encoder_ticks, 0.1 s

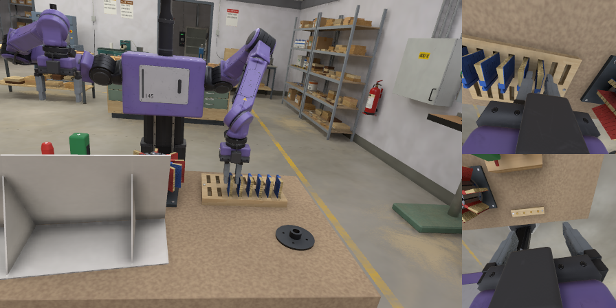R joints 147 80 58 125 -20 -132 94, 370 -318 289, 0 0 -100, 0 -100 0, 94. L joints 132 20 18 98 -26 -53 38, 521 233 79, -1 0 -100, -8 -100 0, 27. Torso joints 781. Base. Camera 1401 19 515, -91 21 -36, 18 98 10
3726,2956,2706,3471,1824,545,3113,94,3549,2279,2258,3158,1756,1446,2476,27,781,0,0,2048

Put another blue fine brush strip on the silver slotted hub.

3726,2956,2706,3471,1824,545,3114,94,3549,2279,2258,3158,1756,1446,2476,0,781,0,0,2048
